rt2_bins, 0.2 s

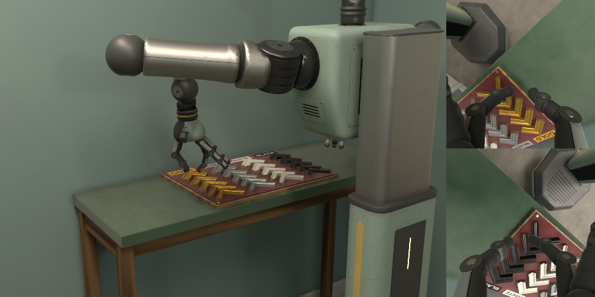R 366 -273 115, 0 8 -100, -69 72 6, 22, tips 0 -20 145, 23 101 131, 0 19 146, -23 103 129. L 373 294 129, -1 -8 -100, 71 70 -6, 22, tips 0 21 145, 23 -103 129, 0 -19 147, -23 -100 131. Base. Camera -981 1088 636, 80 -53 -28, -56 -83 -1

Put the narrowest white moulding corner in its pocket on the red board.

0 129 111 135 128 128 128 212 128 128 128 128 127 129 128 128 128 128 128 128 128 128 128 128 128 128 212 128 128 128 128 128 128 128 128 128 128 128 128 128 128 128
